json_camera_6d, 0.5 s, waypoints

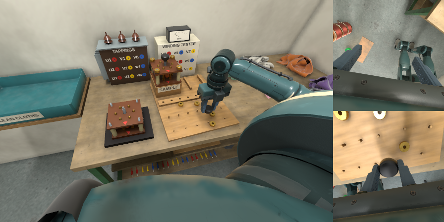R 176 -12 582, 0 68 73, 96 -20 18, 38. L -468 134 149, 0 67 74, 87 -37 34, 110. Base. Head -30 48. Camera 513, 0 -67 -74
{"right": {"position": [0.176, -0.012, 0.582], "rotation": [-0.266, -0.707, 0.655, 0.964, -0.198, 0.178], "gripper": 0.038}, "left": {"position": [-0.468, 0.134, 0.149], "rotation": [-0.500, -0.641, 0.583, 0.866, -0.369, 0.337], "gripper": 0.110}, "base": [0.000, 0.000, 0.000], "head": [-0.522, 0.832]}

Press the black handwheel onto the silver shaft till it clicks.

{"right": {"position": [-0.011, -0.034, 0.537], "rotation": [-0.245, -0.712, 0.659, 0.970, -0.180, 0.166], "gripper": 0.001}, "left": {"position": [-0.468, 0.134, 0.149], "rotation": [-0.500, -0.641, 0.583, 0.866, -0.370, 0.336], "gripper": 0.110}, "base": [0.000, 0.000, 0.000], "head": [-0.522, 0.832]}
